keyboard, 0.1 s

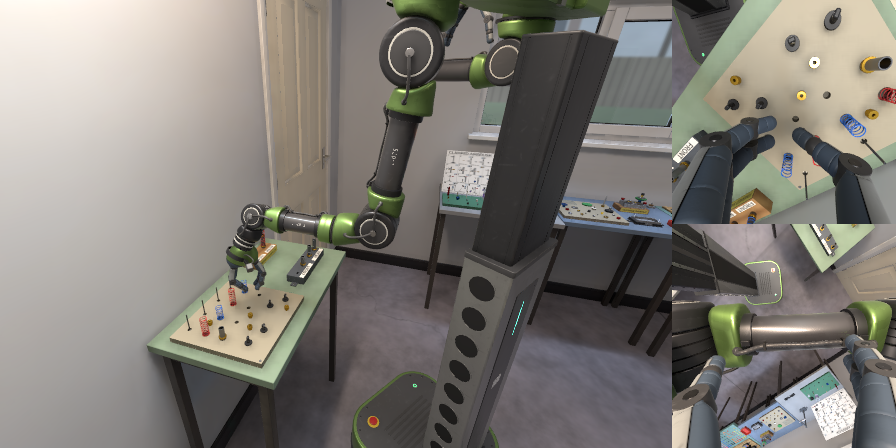R 400 -105 1109, 0 100 0, -63 0 78, 126, tips 0 -75 146, 12 74 147, -12 74 147. L -256 600 798, 10 99 6, -90 12 -43, 17, tips 0 18 145, 12 -16 146, -12 -17 146. Base. Camera 1537, 1 43 90, 100 -2 0

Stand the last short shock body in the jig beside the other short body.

L> a12 f4 s20 e1
